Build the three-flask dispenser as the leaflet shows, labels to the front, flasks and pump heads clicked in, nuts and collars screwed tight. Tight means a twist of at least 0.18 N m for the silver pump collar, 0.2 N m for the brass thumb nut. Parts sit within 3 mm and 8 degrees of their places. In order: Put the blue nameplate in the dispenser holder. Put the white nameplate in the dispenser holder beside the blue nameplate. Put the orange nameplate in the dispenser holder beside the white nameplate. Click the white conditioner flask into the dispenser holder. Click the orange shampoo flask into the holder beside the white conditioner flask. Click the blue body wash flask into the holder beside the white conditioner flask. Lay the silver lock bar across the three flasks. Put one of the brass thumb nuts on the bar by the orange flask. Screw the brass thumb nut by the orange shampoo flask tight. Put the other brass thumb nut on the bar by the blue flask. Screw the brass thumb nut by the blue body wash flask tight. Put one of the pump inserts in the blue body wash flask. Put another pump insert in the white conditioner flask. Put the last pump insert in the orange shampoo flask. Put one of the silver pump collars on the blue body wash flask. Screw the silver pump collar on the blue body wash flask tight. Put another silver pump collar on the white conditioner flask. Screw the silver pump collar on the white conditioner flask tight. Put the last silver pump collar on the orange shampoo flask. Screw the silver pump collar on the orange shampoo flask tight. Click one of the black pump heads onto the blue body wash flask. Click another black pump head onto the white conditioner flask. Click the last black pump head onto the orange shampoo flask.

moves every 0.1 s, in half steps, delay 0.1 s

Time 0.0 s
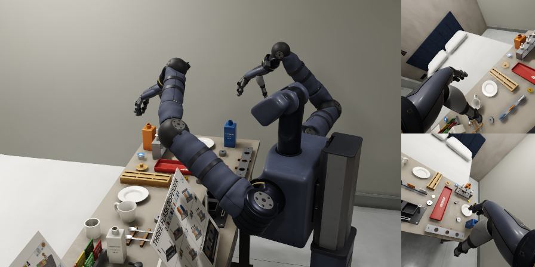C526 R551703749500600500411500545096t515488623i521606624m504606625r487607622l472604602e625713730 L457695691500600500589500455096t515512623i521394624m504394625r487393622l472396602e478672603

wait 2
Ri501500500r500489501l500498501
Ri502500500m501500500r500458494l502476507
Rm502500500r502436467l506446496
Rm502500500r503448447l507438468
Ri501500500r502476456l504462454
Rl502488462
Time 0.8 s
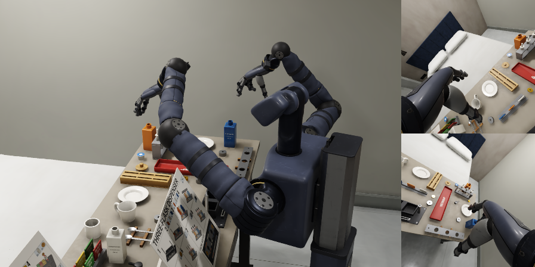C526 R551703749500600500411500545096t515488623i523606624m506606625r489543592l477551598e625713730 L457695691500600500589500455096t515512623i521394624m504394625r487393622l472396602e478672603

Rl500500484
Rt500501500i500499500m500499500r500501495l501500494
R500498500t500509501i500488501m500491500
R500496500t500511501i500485501m500488500
Rt500515501i500487500m500488500
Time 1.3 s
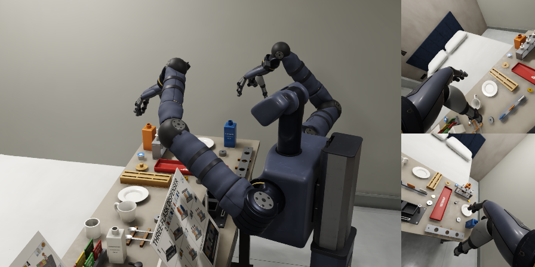C526 R551702749500600500411500545096t515490624i524602625m506604625r490540567l479539560e625713730 L457695691500600500589500455096t515512623i521394624m504394625r487393622l472396602e478672603

Rt500512500i500489500m500488500
Rt500513500i500488500m500488500
Rt500513500i500487500m500488500
Rt500513500i500488500m500488500
Rt500511500i500488500m500488500
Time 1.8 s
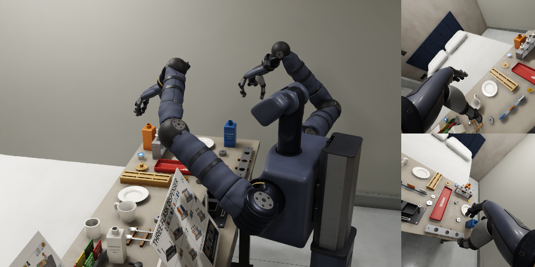C526 R551702749500600500411500545056t515511624i524580625m506584625r490540566l479539559e625713730 L457695691500600500589500455096t515512623i521394624m504394625r487393622l472396602e478672603

Rt500509500i500488500m500488500
R501494498t500509500i500495500m500488500 L501494498
R501484498t500509500i500495500m500495500e499488502 L501484498e500486500
R498476499t500503500i500497500m500495500e500476500 L500476500e498474499
R498470499t500504500m500497500e501468498 L498470499e498468499
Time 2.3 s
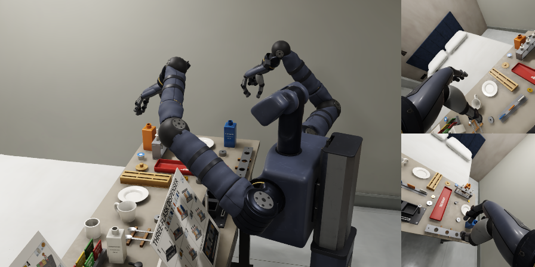C526 R551701749500600500411500545025t515526625i524566625m506566625r490540566l479539559e625711731 L457693691500600500589500455096t515512623i521394624m504394625r487393622l472396602e478671603

R501464498t500505499i500497499m500496499e500464500 L500464497e500464500
R500454500t500501500i500499500m500499500e496458502 L500454500e502458501
R500446500t500501500e495452503 L500446500e503454503
R500450500i500501500e499452502 L500450500e502454501
R500454497e500454500 L501456498e500454500
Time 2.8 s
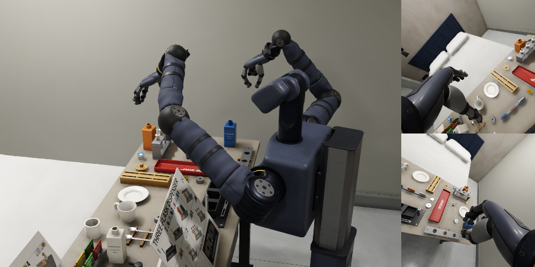C526 R551689749500600500411500545018t515530624i524563625m506564625r490540566l479539559e624701731 L457682691500600500589500455096t515512623i521394624m504394625r487393622l472396602e478660603

R500454497e500456500 L500456500e501454498
R500456500e500456500 L498456499e500456500
R500458500e500458500 L500456500e500458500
R500456500e500458500 L500456500e500458500
R500454500e500456500 L500456500e500456500
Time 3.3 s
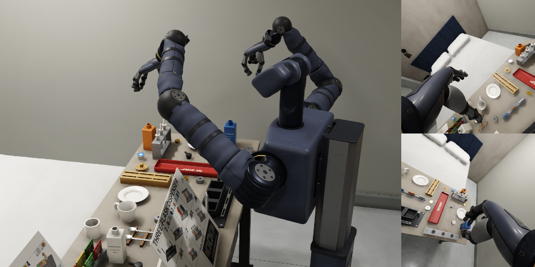C526 R551677749500600500411500545018t515530624i524563625m506564625r490540566l479539559e624688731 L457670691500600500589500455096t515512623i521394624m504394625r487393622l472396602e479648603

R500456500e500454500 L500456497e500456500
R500458500e501458498 L500458497e498458499
R500458500e500458500 L498458499e500458500
R501458498e500460500 L500460500e500458500
R500462497e501460498 L500462500e500460500
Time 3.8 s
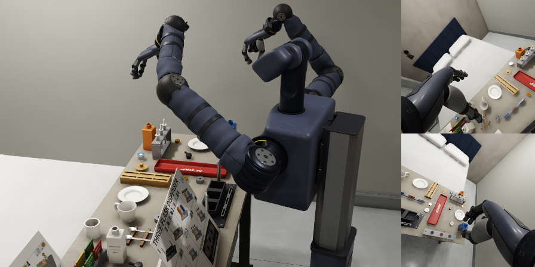C526 R551665749500600500411500545018t515530624i524563625m506564625r490540566l479539559e624676731 L456658691500600500589500455096t515512623i521394624m504394625r487393622l472396602e479636603

R500462500e501462498 L500462500e498462499
R500460500e500460500 L501458498e500460500
R500456500e499458502 L501456498e500458500
R498458499e500458500 L500456500e500458500
R500454497e500456500 L500456500e500456500
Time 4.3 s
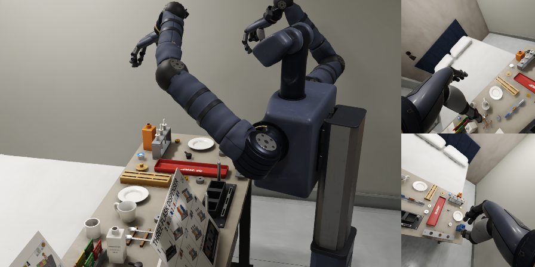C526 R551654749500600500411500545018t515530624i524563625m506564625r490540566l479539559e624665731 L457647691500600500589500455096t515512623i521394624m504394625r487393622l472396602e479625603

R501458498e501458498 L500458500e498456499
R500456500e500456500 L498456499e500456500
R500456500e500456500 L498458499e500458500
R498458499e500458500 L501458498e500458500
R500458500e500458500 L501458498e500458500
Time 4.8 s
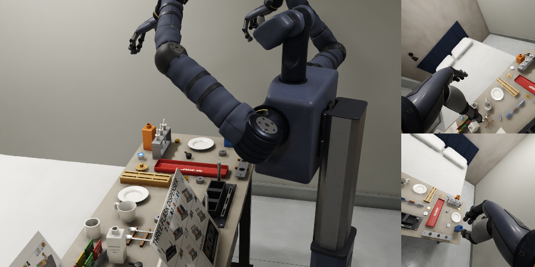C526 R551643749500600500411500545018t515530624i524563625m506564625r490540566l479539559e624653731 L456636691500600500589500455096t515512623i521394624m504394625r487393622l472396602e479613603

R500458500e500460500 L500458500e500460500
R501464498e503462500 L500464500e498462499
R501472498e507466495 L500472500e494464498
R500482500e505476497 L498480499e494474498
R498488499e501488498 L500490500e498488499
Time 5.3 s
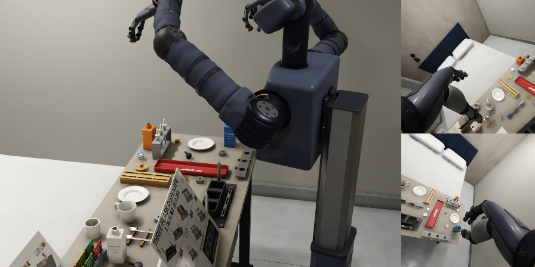C526 R551632749500600500411500545018t515530624i524563625m506564625r490540566l479539559e625643731 L457625691500600500589500455096t515512623i521394624m504394625r487393622l472396602e478602603

hold
hold
hold
hold
hold
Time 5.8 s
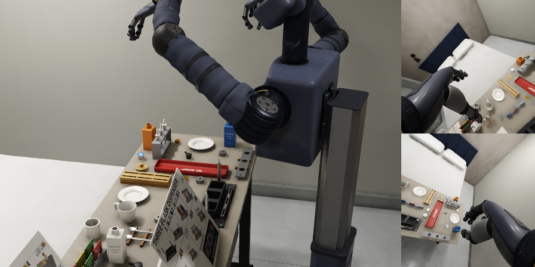C526 R551631749500600500411500545018t515530624i524563625m506564625r490540566l479539559e625641730 L457624691500600500589500455096t515512623i521394624m504394625r487393622l472396602e478600603

R501496498 L500498497
hold
R500496500
hold
hold
hold
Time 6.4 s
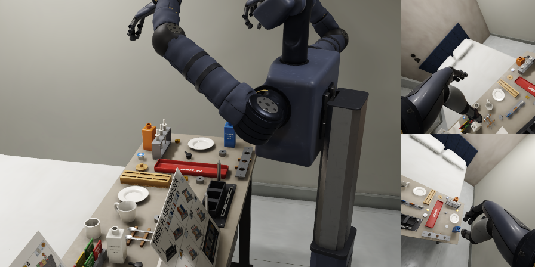C526 R551630749500600500411500545018t515530624i524563625m506564625r490540566l479539559e625641731 L457624691500600500589500455096t515512623i521394624m504394625r487393622l472396602e478600603

B499500504
B497500515
B495500531
R497498495 B493500546
L496498492 B491499558
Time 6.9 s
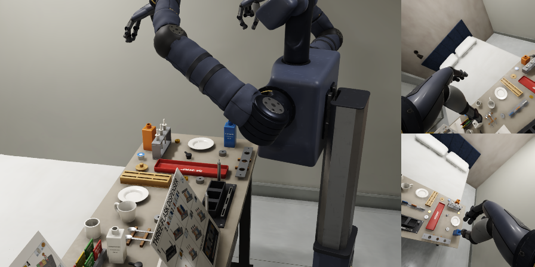C526 R544630747500600500408500540018t515530624i524563625m506564625r490540566l479539559e620641732 L453624683500600500592500460096t515512623i521394624m504394625r487393622l472396602e479600598

R495498493 B489499566
L498498493 B488499569
B489499567
B490499562
R500500503 B491500553
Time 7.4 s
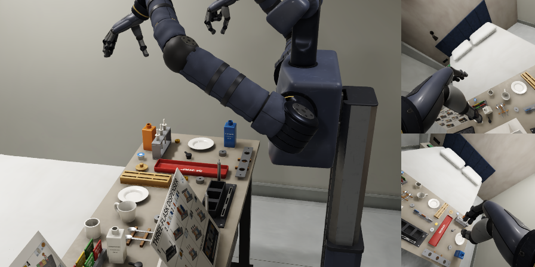C526 R513630732500600500401500516018t515530624i524563625m506564625r490540566l479539559e592641737 L441623647500600500599500484096t515512623i521394624m504394625r487393622l472396602e487600572

B493500540
R500500503 L500500503 B496500525
R503500503 L500500506 B498500510
R505500504
hold
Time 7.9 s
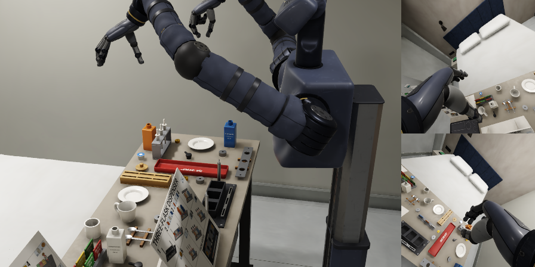C526 R502630723500600500400500505018t515530624i524563625m506564625r490540566l479539559e577641737 L439623632500600500600500495096t515512623i521394624m504394625r487393622l472396602e495600560

hold
hold
hold
hold
hold
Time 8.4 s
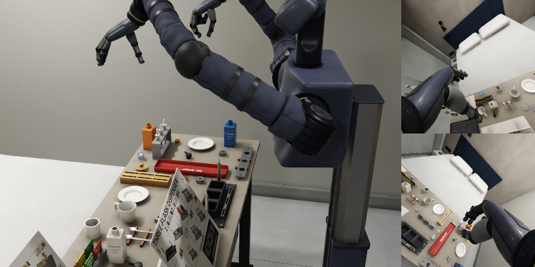C526 R502630724500600500400500505018t515530624i524563625m506564625r490540566l479539559e577641737 L439623632500600500600500495096t515512623i521394624m504394625r487393622l472396602e495600560

hold
Re492506501 Le500500500
hold
hold
Re492506501 Le500500500
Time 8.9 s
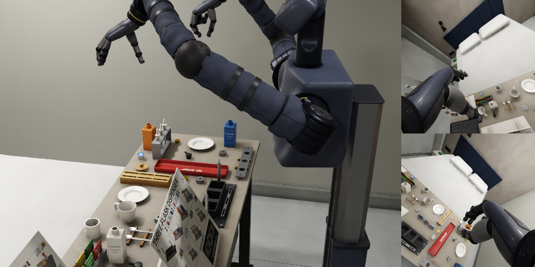C526 R502630724500600500400500505018t515530624i524563625m506564625r490540566l479539559e576642737 L439623633500600500600500495096t515512623i521394624m504394625r487393622l472396602e495600560

hold
Re492508501 Le500500500
hold
Re491506498
hold
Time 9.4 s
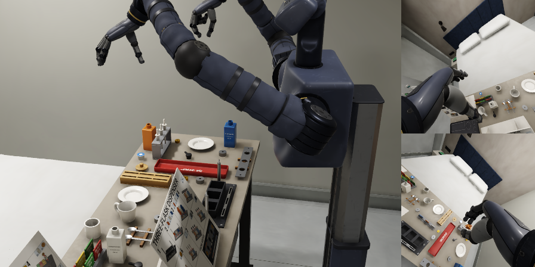C526 R502630724500600500400500505018t515530624i524563625m506564625r490540566l479539559e574643737 L439623632500600500600500495096t515512623i521394624m504394625r487393622l472396602e495600560

Re490506499
hold
Re484510500
hold
Re490504499
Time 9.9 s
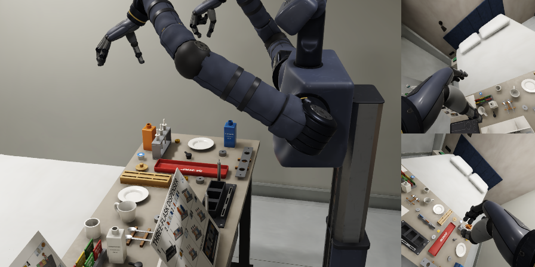C526 R502630724500600500400500505018t515530624i524563625m506564625r490540566l479539559e572645737 L439623632500600500600500495096t515512623i521394624m504394625r487393622l472396602e495600560

hold
hold
hold
hold
R495520493
R490544487499502502500
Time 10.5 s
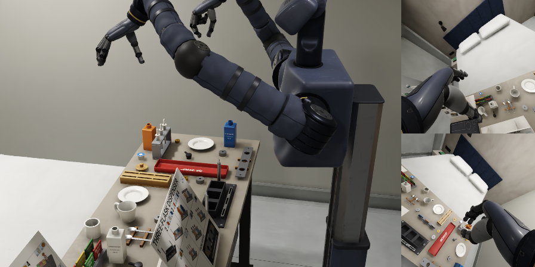C526 R502630724500600500400500505018t515530624i524563625m506564625r490540566l479539559e570646737 L439623632500600500600500495096t515512623i521394624m504394625r487393622l472396602e495600560

R483570480496504502500
R478590473496504502500e506572487
R475606468496504502500e523574482
R475612468495504503500e523582475
R474612465495504503500
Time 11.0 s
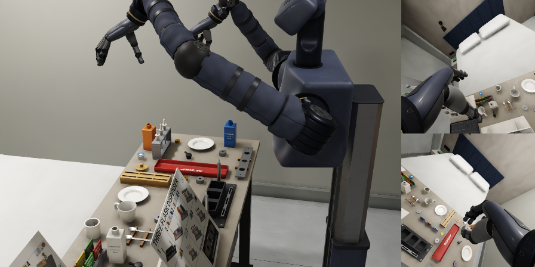C526 R497651718499600497400499508018t515530624i524563625m506564625r490540566l479539559e571663734 L439623632500600500600500495096t515512623i521394624m504394625r487393622l472396602e495600560

R474612465495504503500
R472612465495504503500
R472614465495506503500
R473614467496506505500
R474614465496504505500
